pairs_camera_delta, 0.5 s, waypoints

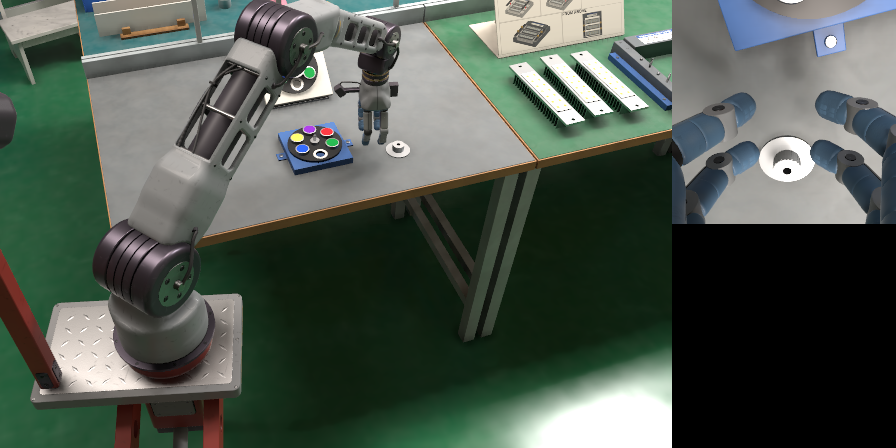R 84 -216 1634, -1 70 71, -11 -71 69, 37, tips 18 -25 147, 18 28 146, -18 26 146, -18 -26 147. Base. Camera 1084, 1 -70 -72

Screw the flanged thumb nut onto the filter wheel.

position x=+67 y=+0 z=+16 rotation rx=+0.9 ry=-24.2 rz=-25.1 grip=-3 thumb thumb_x=+0 thumb_y=+0 thumb_z=+0 index index_x=+0 index_y=-3 index_z=+0 middle middle_x=+0 middle_y=-1 middle_z=+0 ring ring_x=+0 ring_y=+1 ring_z=+0 | base forward=+0 left=+0 turn_left=+0.0
